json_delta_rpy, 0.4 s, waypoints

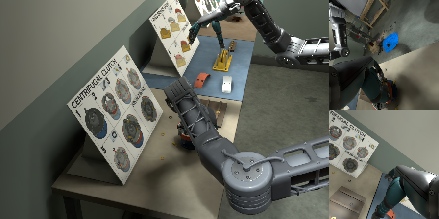R 574 -276 260, 0 0 -100, 100 0 0, 96, tips 15 -12 123, 21 106 124, 4 106 125, -13 107 122. L 509 52 85, 29 -22 -93, 81 58 12, 14, tips 17 -25 107, 17 -65 109, 6 -44 67, -10 -41 59. Base. Camera 290 990 802, 28 -79 -55, -94 -34 1

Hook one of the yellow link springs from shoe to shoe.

{"left": {"position": {"x": 15.1, "y": -30.0, "z": 1.0}, "rotation": {"roll": -14.2, "pitch": -6.5, "yaw": 19.8}, "grip": 0.00, "thumb": {"thumb_x": -0.1, "thumb_y": -2.5, "thumb_z": -1.5}, "index": {"index_x": 0.8, "index_y": 5.1, "index_z": -2.0}, "middle": {"middle_x": 0.0, "middle_y": 0.0, "middle_z": 0.8}, "ring": {"ring_x": 0.0, "ring_y": 0.5, "ring_z": 0.7}}}
